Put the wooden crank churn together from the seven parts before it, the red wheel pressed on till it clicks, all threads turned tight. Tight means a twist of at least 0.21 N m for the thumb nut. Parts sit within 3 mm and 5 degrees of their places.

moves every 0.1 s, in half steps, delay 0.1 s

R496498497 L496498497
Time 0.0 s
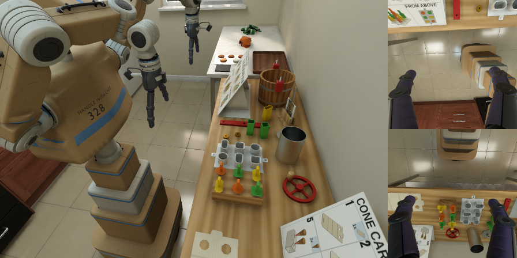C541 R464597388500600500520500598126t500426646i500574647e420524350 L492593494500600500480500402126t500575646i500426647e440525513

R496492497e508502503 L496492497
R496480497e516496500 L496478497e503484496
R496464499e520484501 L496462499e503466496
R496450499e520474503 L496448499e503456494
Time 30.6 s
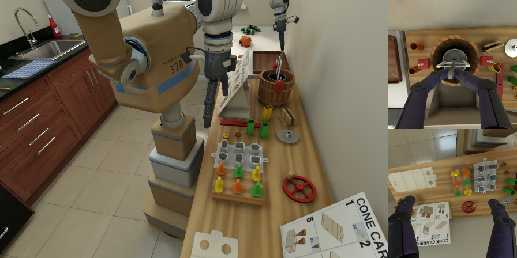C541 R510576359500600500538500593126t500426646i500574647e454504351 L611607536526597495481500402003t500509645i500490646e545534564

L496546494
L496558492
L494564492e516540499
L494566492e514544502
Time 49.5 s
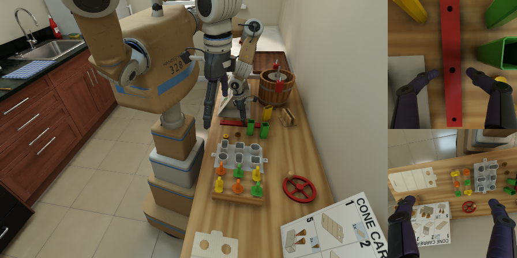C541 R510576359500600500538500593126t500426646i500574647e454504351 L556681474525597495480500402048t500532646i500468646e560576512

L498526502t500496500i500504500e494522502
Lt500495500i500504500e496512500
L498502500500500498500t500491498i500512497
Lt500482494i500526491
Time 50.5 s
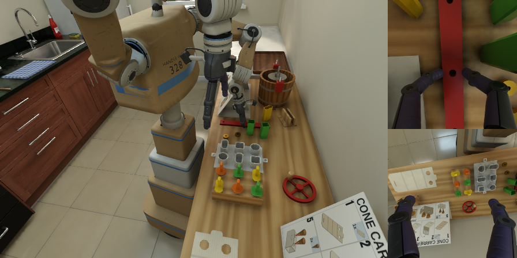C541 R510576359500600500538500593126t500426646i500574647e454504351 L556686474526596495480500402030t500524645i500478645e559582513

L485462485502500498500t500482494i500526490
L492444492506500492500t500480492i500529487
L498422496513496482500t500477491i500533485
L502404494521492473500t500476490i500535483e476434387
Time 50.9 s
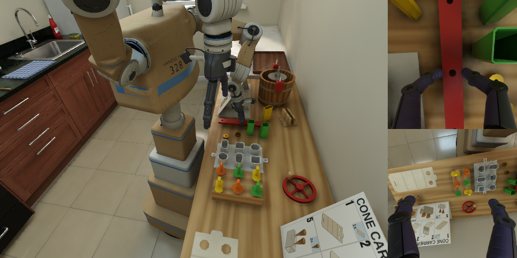C541 R510576359500600500538500593126t500426646i500574647e454504351 L554679471528596497481502402030t500524645i500477645e559579508

L510388490521486469500e463392367
Re506502500 L522378489519478469500e448370380
L540378491511470476500e449364424
L554386494503464482500e459376465
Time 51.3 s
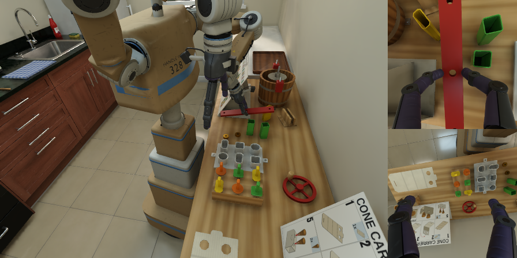C541 R510576359500600500538500593126t500426646i500574647e454504351 L557658469545588512492517402030t500524645i500478645e552560485

L570398508496460488500e480394509
L577414523488456492500e506422546
L574432549484454497500e525446575
L565446574482452501500e531460593
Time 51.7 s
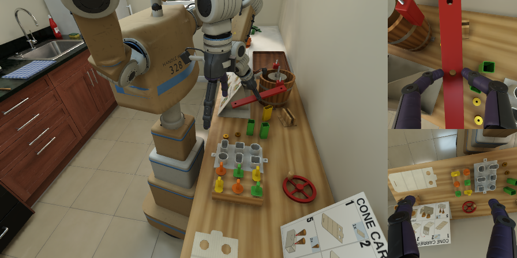C541 R510576359500600500538500593126t500426646i500574647e455504351 L570637470548584523521515403030t500524645i500478645e548538486

L549456590480452503500e532468609
L536462599480450505500e526474615
L528466601480448507500e516480615
L524470599482448507500e508486612
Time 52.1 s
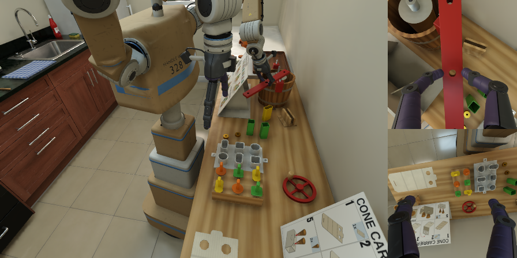C541 R510576359500600500538500593126t500426646i500574647e454504351 L581628487538589526553503415030t500524645i500478645e554530508

L522472599484448509500e500492606
L524474599484448509500e496498598
L528480599486448508500
L532482599490450508500
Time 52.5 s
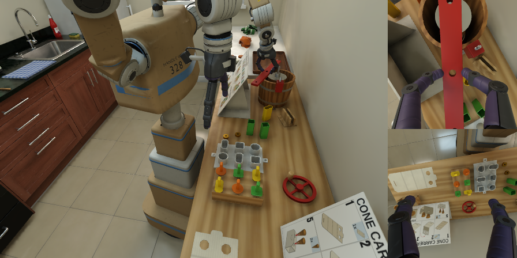C541 R510576359500600500538500593126t500426646i500574647e454504351 L586623508522594526580498441030t500524645i500478645e555528531

L531484593494452506500
L531484585496456504500
L522486563498468502500
L516488545500478500500
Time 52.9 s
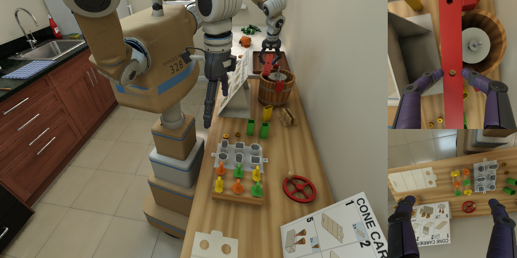C541 R510576359500600500538500593126t500426646i500574647e454504351 L593621527508596525596499471030t500524645i500478645e553530544

L507490522500490500500
hold
hold
L496494498502500498500
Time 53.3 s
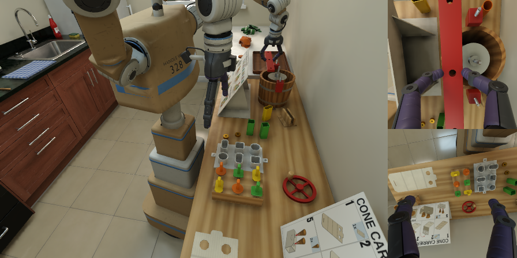C541 R510576359500600500538500593126t500426646i500574647e454504351 L595620533504597525598500481030t500524645i500478645e553531546

hold
hold
L496496498
hold
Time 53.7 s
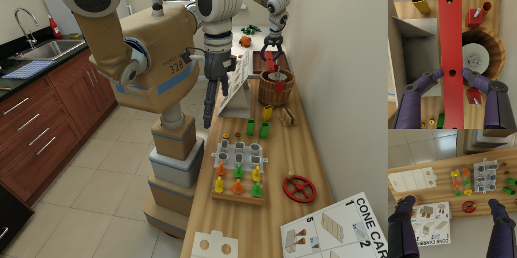C541 R510576359500600500538500593126t500426646i500574647e454504351 L595620533505597526598500482030t500524645i500478645e553531546

L496496496
L494496496
L494496496
L496494498
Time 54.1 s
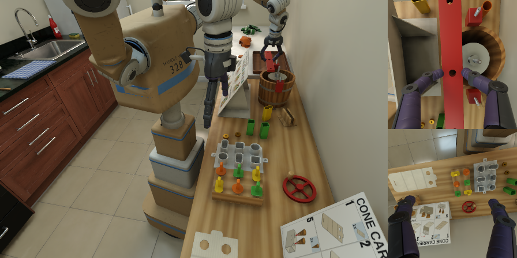C541 R510576359500600500538500593126t500426646i500574647e454504351 L595620533505597526598500481030t500524645i500478645e553531546

hold
hold
L518496499
L538496501
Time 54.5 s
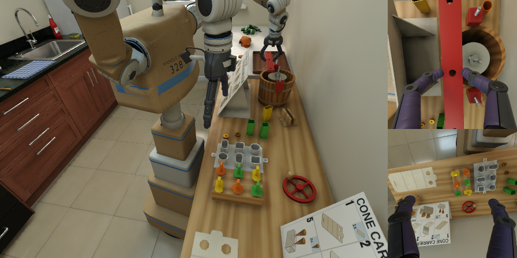C541 R510576359500600500538500593126t500426646i500574647e454504351 L595620533505597526598500481030t500524645i500478645e553531546

L554498502
L556500502498502500500
L550504502
L538510503
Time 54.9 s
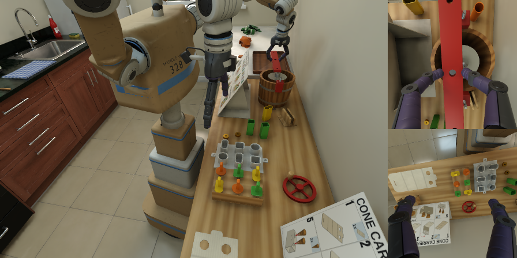C541 R510576359500600500538500593126t500426646i500574647e454504351 L605621533504597525598500481030t500524645i500478645e556534538

L522516501
L510520500
L502518500
L498516500e508526496
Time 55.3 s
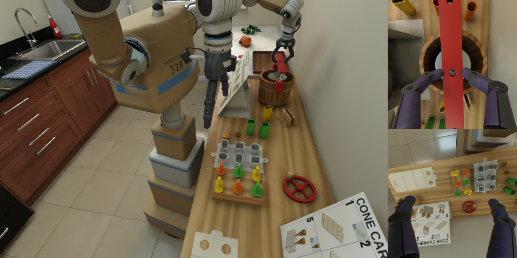C541 R510576359500600500538500593126t500426646i500574647e454504351 L611625533505597524598500481030t500524645i500478645e559539533

L496512500
L494512500
L496508500
L496506500
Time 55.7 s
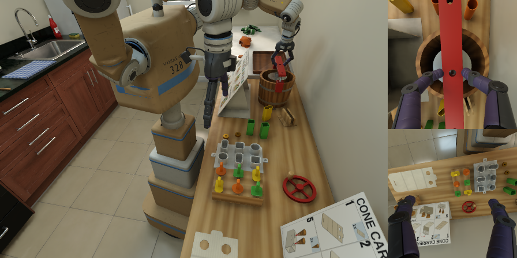C541 R510576359500600500538500593126t500426646i500574647e454504351 L612628534505597524598500481030t500524645i500478645e560542534

L496506500
L496512498
L496520498
L496524498
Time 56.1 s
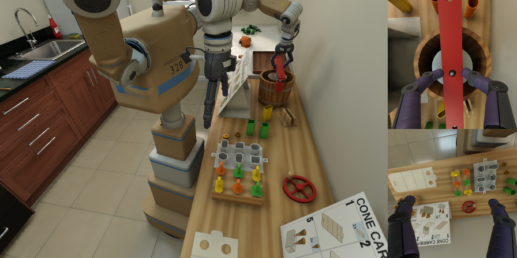C541 R510576359500600500538500593126t500426646i500574647e454504351 L612631534505597525598500481030t500524645i500478645e560544534

L496522500e508530494
L496516500e506526496
L496508500e504514494
hold
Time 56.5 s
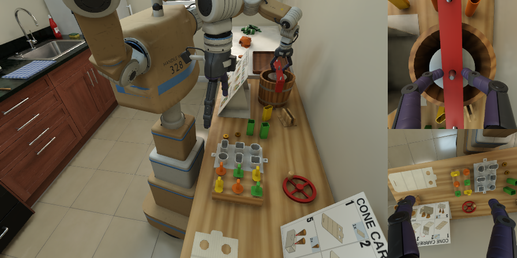C541 R510576359500600500538500593126t500426646i500574647e454504351 L612637534505597525598500481030t500524645i500478645e561548534

hold
hold
E508505
E531518
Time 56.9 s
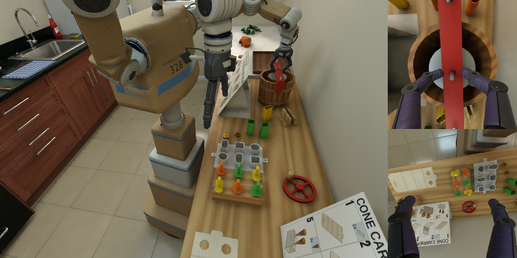C541 R510576359500600500538500593126t500426646i500574647e454504351 L612637533505597525598500481029t500524645i500478645e561548534

E558534
E576545
E573543
E550530
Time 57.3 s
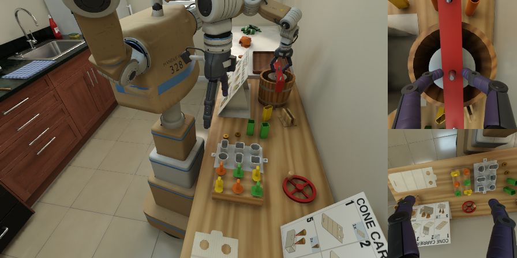C541 R510576359500600500538500593126t500426646i500574647e454504351 L612637533505597525598500481029t500524645i500478645e561548534

hold
hold
hold
hold
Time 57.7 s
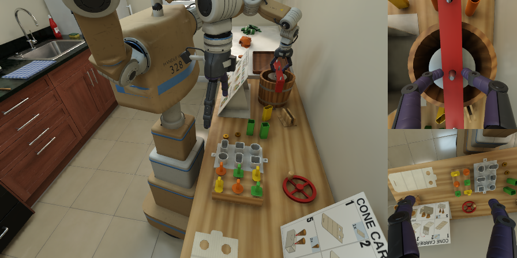C541 R510576359500600500538500593126t500426646i500574647e454504351 L612637533505597525598500481029t500524645i500478645e561548534

hold
hold
L496496501
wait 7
Lt500478492i500531486
L496500501t500490497i500515495
Lt500501500i500500501
L496496501t500503500i500498500
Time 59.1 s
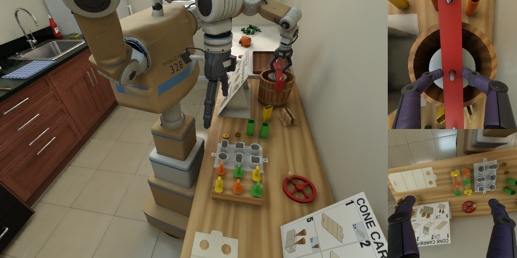C541 R510576359500600500538500593126t500426646i500574647e454504351 L612637533505597525598500481030t500524645i500477645e561548534

L496476499500498500500t500504500i500496500
L494450498498498499500t500499500i500500499
L490420492496498501500t500499500i500498500
L480400485496496501500t500501500i500498500
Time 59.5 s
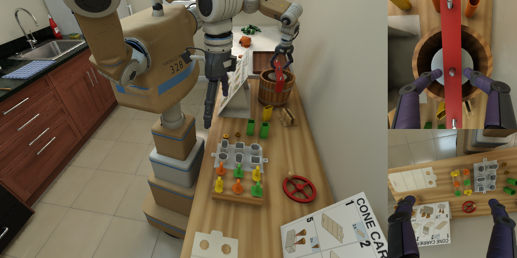C541 R510576359500600500538500593126t500426646i500574647e454504351 L611631533505597524598499482036t500527645i500475645e561546535

L463392465496494501500t500503501i500497501e478430497
L445398448496494501500i500497501e470422494
L431418433496494501500e465422491
L419436421494494500500e466430489
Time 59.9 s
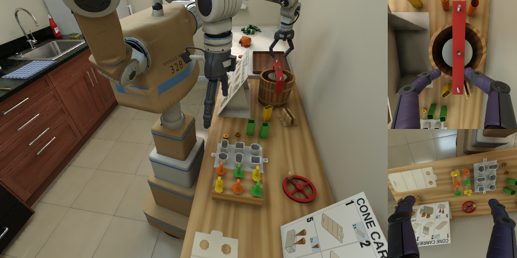C541 R510576359500600500538500593126t500426646i500574647e454504351 L604610525505598520599498485040t500529646i500472646e556532536

L409460411493494502500e471446484
L406480408495494503500e480462479
L407494406495494503500e486472472
L406506408492494504500e495484471
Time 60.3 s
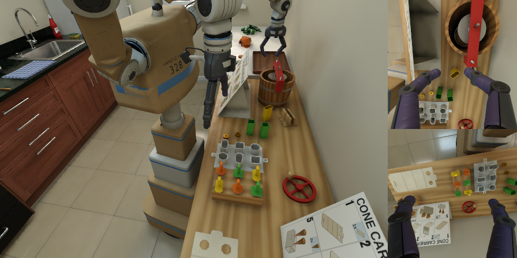C541 R510576359500600500538500593126t500426646i500574647e454504351 L586603507505598517599497489041t500529646i500472646e549519535

L404516407492494504500
L408524409492494504500
L408532409493494502500
L408540409493494502500
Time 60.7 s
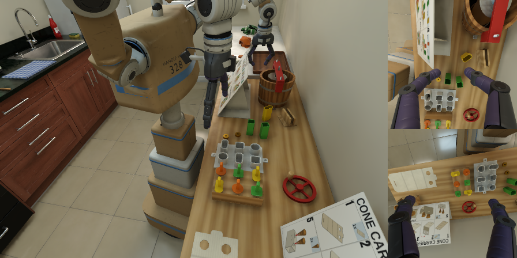C541 R510576359500600500538500593126t500426646i500574647e454504351 L568607488503599513600498493041t500529646i500472646e549517529

L410548409491494503500
L413554412491494503500e510528423
L414562417492494504500e511540415
L418566423493494502500e512554413
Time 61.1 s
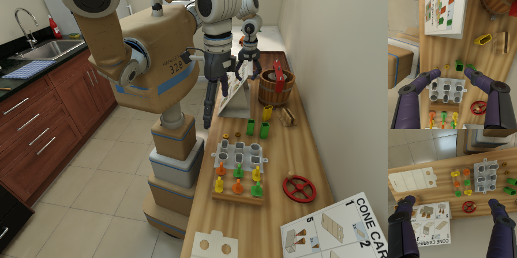C541 R510576359500600500538500593126t500426646i500574647e454504351 L550617470503600509600498497041t500529646i500472646e551522515

L423578426491494501500e509566415
L433586434491494501500e502572417
L441596443493494502500e498580422
L450602454493494502500e493582430
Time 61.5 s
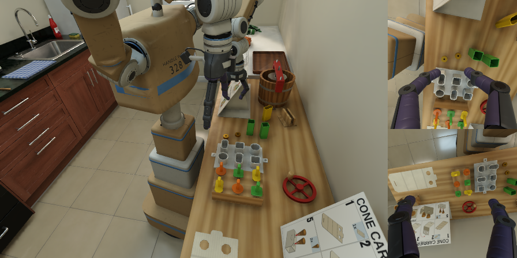C541 R510576359500600500538500593126t500426646i500574647e454504351 L536634455501600505600499501041t500529646i500472646e552534496

L464602469493494502500
L477596482491496501500
L488578492494496500500
L496552499
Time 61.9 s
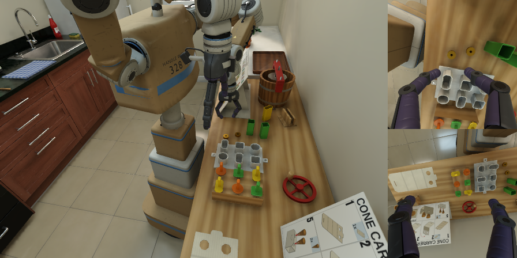C541 R510576359500600500538500593126t500426646i500574647e454504351 L529655448500600501600500505041t500529646i500472646e551550485

L497528501
L499508502498500499500
hold
hold
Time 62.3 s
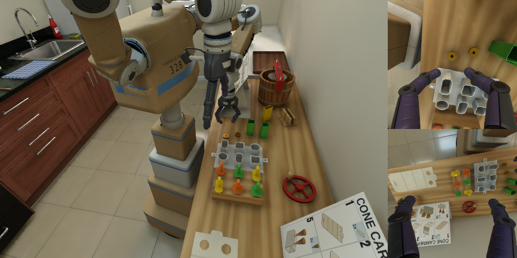C541 R510576359500600500538500593126t500426646i500574647e454504351 L529660448500600500600500506041t500529646i500472646e551557484

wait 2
L501498504
L500498506
L500496506
hold
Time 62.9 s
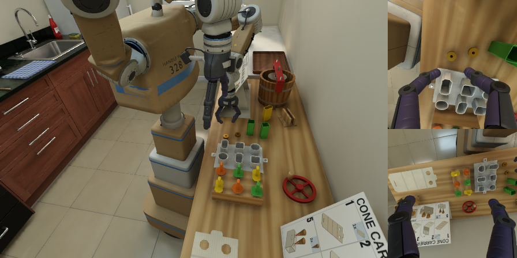C541 R510576359500600500538500593126t500426646i500574647e454504351 L529660448500600500600500506041t500529646i500472646e551557484

hold
hold
L497506501500506500500
L497514501500512500500
L497524501498520499500
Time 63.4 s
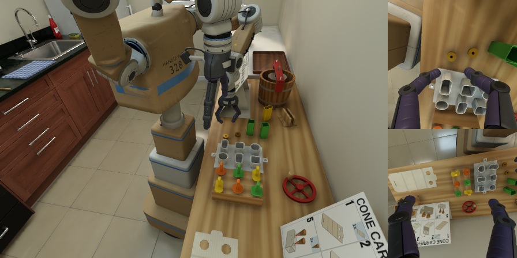C541 R510576359500600500538500593126t500426646i500574647e454504351 L529660448500600500600500504041t500529646i500472646e551557484

L497530501498528499500
L497536501500532500500
L496538501500536500500e497540497
L497540501498536499500e501550504
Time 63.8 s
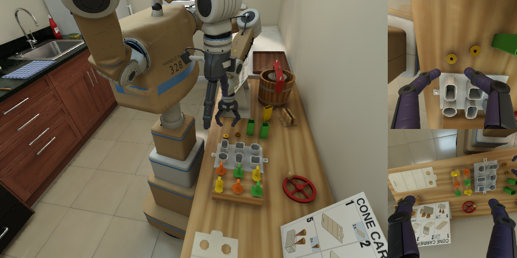C541 R510576359500600500538500593126t500426646i500574647e454504351 L529667448500600500599500486041t500529646i500472646e550561482

L499540502498536499500e501550509
L499536504498532499500e499544508
L499534504500528500500e497542508
L499536502500516500500e494540504
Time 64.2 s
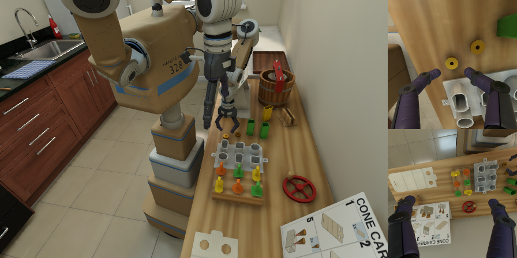C541 R510576359500600500538500593126t500426646i500574647e454504351 L529675448500600500592500462041t500529646i500472646e550571484

L499538502t500496500i500504500e492542504
L499534504t500496499i500506499
L499526504t500496500i500504500
L499514502t500494500i500505500
